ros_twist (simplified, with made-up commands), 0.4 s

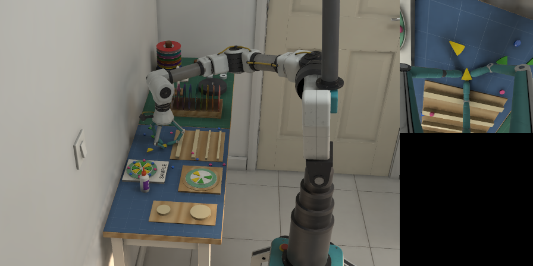R 623 -168 740, 0 0 -100, -14 -99 0, 21, tips 0 -17 168, 15 8 168, -14 9 167. Base. Camera 109 1666 2099, 16 -81 -56, -98 -20 0

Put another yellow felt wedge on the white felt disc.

twist: {linear: {x: 0.001, y: 0.001, z: -0.001}, angular: {x: 0.00, y: 0.00, z: 0.00}}
gripper: {position: 0.016}
thumb: {thumb_x: 0.000, thumb_y: 0.013, thumb_z: 0.000}
index: {index_x: -0.013, index_y: -0.005, index_z: 0.000}
middle: {middle_x: 0.010, middle_y: -0.008, middle_z: 0.002}
cmd_vel: {linear: {x: 0.000, y: 0.000}, angular: {z: 0.000}}
